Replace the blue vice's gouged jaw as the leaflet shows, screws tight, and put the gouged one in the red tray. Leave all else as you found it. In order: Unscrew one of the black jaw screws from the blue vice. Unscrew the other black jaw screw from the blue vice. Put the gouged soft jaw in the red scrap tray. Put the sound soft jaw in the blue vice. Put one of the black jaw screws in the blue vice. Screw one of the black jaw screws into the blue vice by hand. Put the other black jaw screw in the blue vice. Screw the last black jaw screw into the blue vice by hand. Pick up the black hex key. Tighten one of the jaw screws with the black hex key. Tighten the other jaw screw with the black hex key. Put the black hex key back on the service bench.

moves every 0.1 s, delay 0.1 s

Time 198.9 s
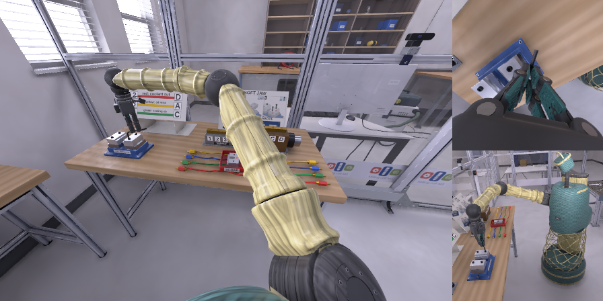C534 R385583426498600501549502413006e498527381 E458534

R500504500
R500503501500499499500
R499503503500496499500
R497503503501494499500
R497503501501495499500
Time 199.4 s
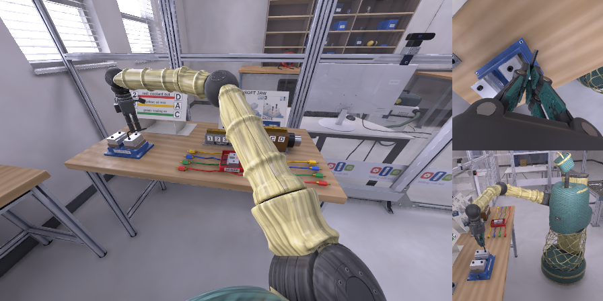C534 R384583426498600501553502415006e497527381 E458534

R498502499501499499500
R501500496500506500500
R503499494500511500500
R504499495500510500500
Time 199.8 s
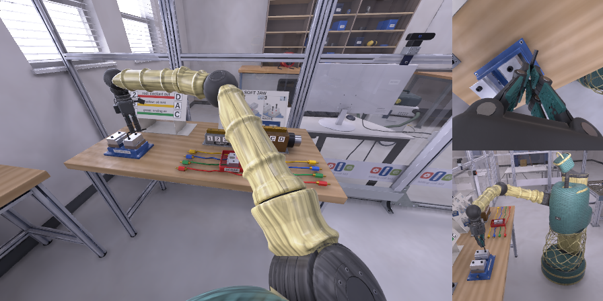C534 R385584425499600502547502412006e497526381 E458534

R504499498500506500500
R502499501500501500500
R500499503500496499500
R497499505500491499500
